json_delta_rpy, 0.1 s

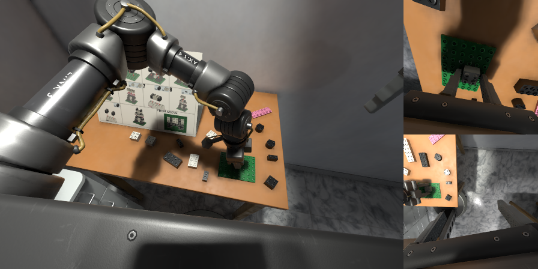R 371 -351 323, 0 0 -100, 18 -98 0, 110. L 367 -96 28, -2 -24 -97, 100 -8 0, 40. Camera 121 7 539, 55 6 -83, 10 -99 0

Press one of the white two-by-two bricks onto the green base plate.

{"left": {"position": {"x": 0.2, "y": 0.4, "z": 1.3}}}
